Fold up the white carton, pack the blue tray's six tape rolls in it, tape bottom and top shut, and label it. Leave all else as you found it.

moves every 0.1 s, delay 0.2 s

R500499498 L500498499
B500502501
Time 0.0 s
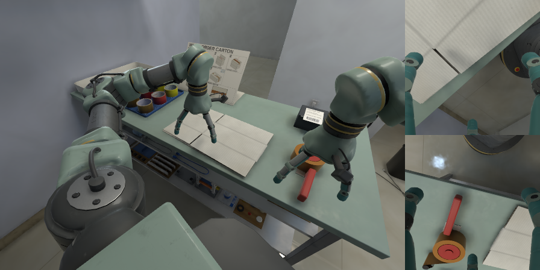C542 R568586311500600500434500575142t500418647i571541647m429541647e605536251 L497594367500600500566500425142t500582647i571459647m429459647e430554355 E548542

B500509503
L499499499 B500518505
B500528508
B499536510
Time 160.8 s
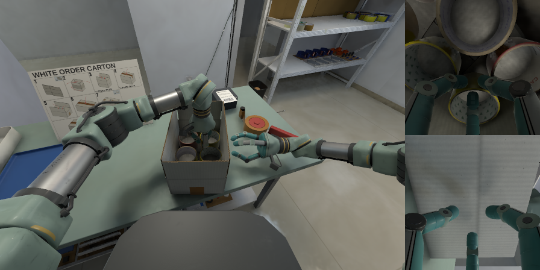C546 R531609345400500501501413550044t500470647i526515646m474515647e619569294 L501617359503600502404502527025t500520646i519489646m482490646e438565324 E500546

L495436486t500501500i498502500
L495434486
L496434487
L497434490
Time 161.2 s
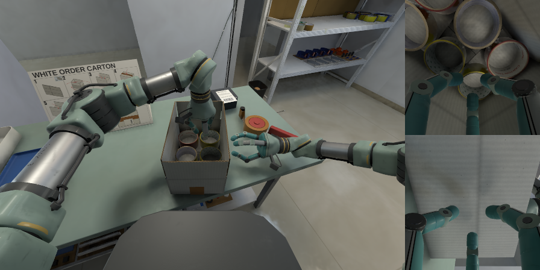C546 R531609345400499501501413550044t500470647i526515646m474515647e619569294 L500601356503600502404502527028t500521646i520488646m481490646e436556325 E500546

L498434493
L498445496
L499464497
hold
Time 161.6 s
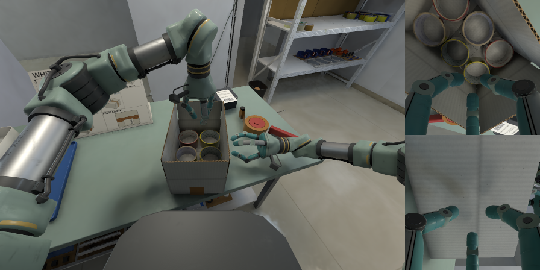C546 R531609345400499501501413550044t500470647i526515646m474515647e619569294 L499578353503600502404502527028t500521646i519489646m481490646e435537324 E500546

hold
hold
hold
hold
hold
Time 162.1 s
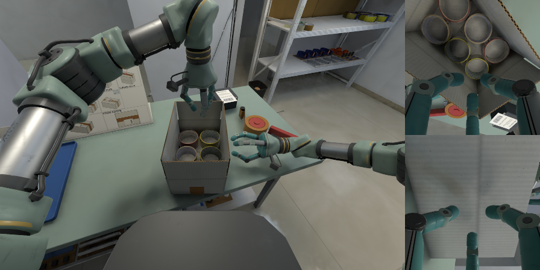C546 R531609345400500501501413550044t500470647i526515646m474515647e619569294 L499574353503600502404502527028t500521646i519489646m481490646e436534323 E500546

hold
L498499499
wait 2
R499496499 L499497499
R499490499e497492503 L499491499e503496501
R499481499e497483503 L499481499e503487501
R499472499e497474503 L499472498e502477501
R499466498e498470502 L499465498e502469500
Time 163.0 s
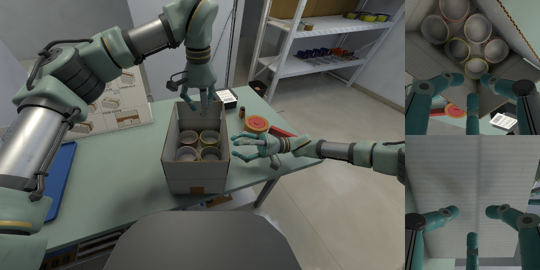C546 R531609345400500501501413550044t500470647i526515646m474515647e620569294 L499574353503600502404502527028t500521646i519489646m481490646e436534323 E500546

R499463498e499468502 L499464498e502466500
R499464499e499468502 L498464499e503466500
R499468499e498471502 L499468499e502470500
R499473499e496474503 L499473499e502474501
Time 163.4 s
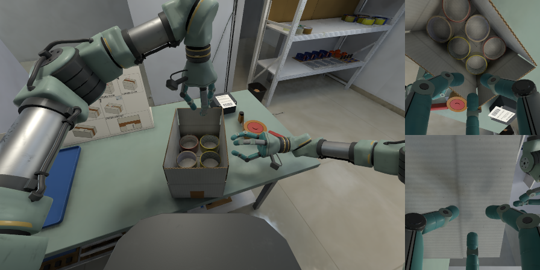C546 R531608345400499501501413550044t500470647i526515646m474515647e620568294 L499573353503600502404502527028t500521646i519489646m481490646e436534323 E500546

R499479499e495479503 L499479499e501480501
hold
hold
hold
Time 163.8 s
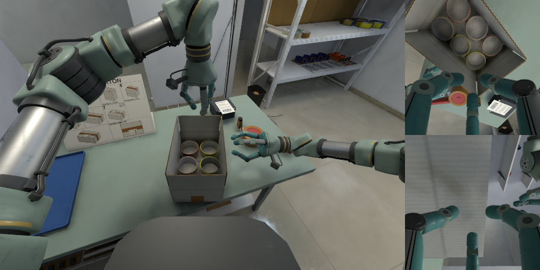C546 R531609345400500501501413550044t500470647i526515646m474515647e619568294 L499573353503600502404502527028t500521646i519489646m481490646e436534323 E500546

hold
hold
L499498498
R499497498t500499500i501501500m499501499 Lt500503500i501499500m498498500
R503485498501498499500t500490500i509505500m492505499 L498500498500501500500t500511500i509495500m491494500
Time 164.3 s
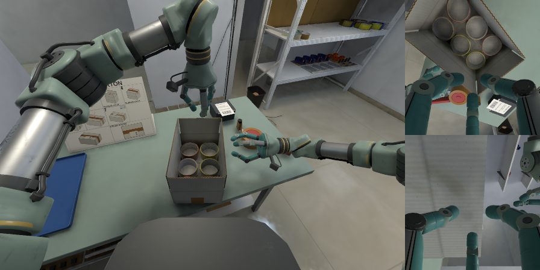C546 R531610345400500501501413550044t500470647i526515646m474515647e619569294 L499574353503600502404502527028t500521646i519489646m481490646e436535323 E500546

R509470499503496498500t500482500i516509500m484509500 L496502499500503501500t500519500i516491500m484490500
R511465499509490496500t500476500i521513500m479512500 L495505499500504501500t500524500i521488500m478488500
R507472499516483492500t500481500i517510500m483510500 L494506499501504502500t500526500i523486500m476487500
R503484500521477490500 L494506499501504502500t500526500i524486500m475486500
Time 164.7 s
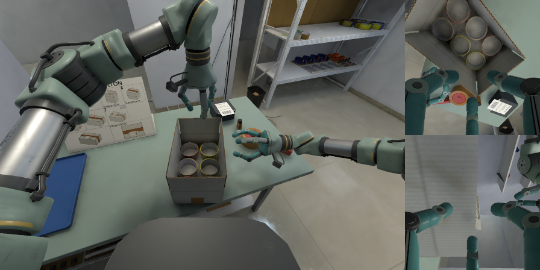C546 R533603345400501498498412547076t500453647i540523647m460523647e621565293 L498575353502600502404501530061t500540647i533481647m467481647e436535323 E500546

R500491502524474488500m495503500 L493506499501505502500t500522500i523486500m477486500
R500495503524473487500m498501500 L493506500501505502500t500517500
R502496504525472487500 L494506499501505502500m492495499
R504497505525472487500 L494506499501504502500
